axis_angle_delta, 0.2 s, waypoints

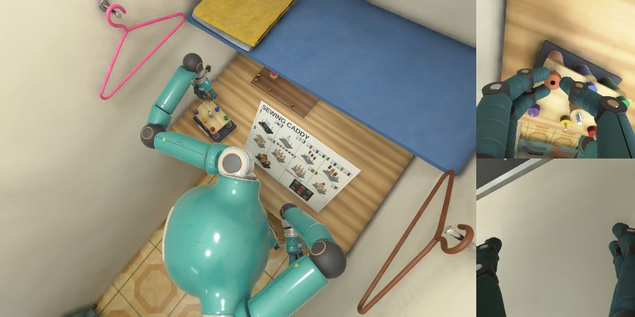R 267 -113 109, 17 -99 -1, 35 7 -93, 126, tips 0 -75 146, 12 74 147, -12 74 147. L -162 598 122, -2 0 -100, 94 -33 -2, 10, tips 0 13 145, 12 -14 146, -12 -13 147. Base. Camera 162 35 1073, -15 28 -95, 99 10 -13

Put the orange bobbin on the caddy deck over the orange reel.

right position: 0.0 0.0 0.0
left position: 0.0 0.0 -0.6; rotation: 0.24 -0.89 0.38 0.1; gripper: 0.0; thumb: 0.0 -0.8 -0.3; index: 0.0 0.6 -0.2; middle: 0.0 0.8 -0.3
base: 0.0 0.0 0.0
